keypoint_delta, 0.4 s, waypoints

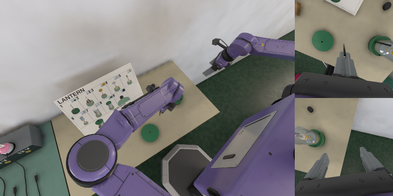R 332 600 507, -28 94 20, 59 0 81, 82. L 58 635 275, -7 100 7, 67 0 74, 4. Base. Camera 814, -3 88 47, 100 3 0

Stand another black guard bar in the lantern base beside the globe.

R500500500500500501500500501 L654501600497500497502500504 B500500500
